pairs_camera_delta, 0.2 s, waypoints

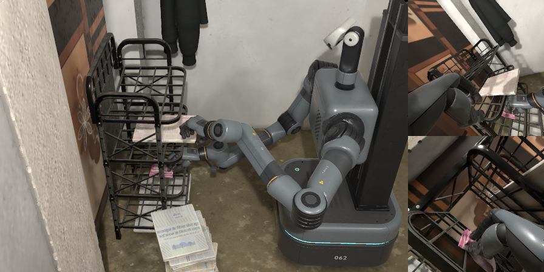R -139 136 1965, -66 61 43, -75 -51 -42, 1, tips 17 33 125, 24 51 125, 6 50 126, -13 48 121. L -34 4 1652, -28 54 79, 60 74 -29, 24, tips 17 -27 123, 25 -67 125, 6 -67 125, -14 -67 121. Camera 1544, -1 -80 -59

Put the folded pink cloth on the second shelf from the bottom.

R: position x=+0 y=+0 z=+0 grip=-1 thumb thumb_x=+6 thumb_y=+41 thumb_z=-21 index index_x=-2 index_y=-24 index_z=-12 middle middle_x=+0 middle_y=-14 middle_z=-8 ring ring_x=+0 ring_y=+0 ring_z=+0 | L: grip=+1 thumb thumb_x=+0 thumb_y=+0 thumb_z=+0 index index_x=+0 index_y=+0 index_z=+0 middle middle_x=+0 middle_y=-1 middle_z=+0 ring ring_x=+0 ring_y=+0 ring_z=+0
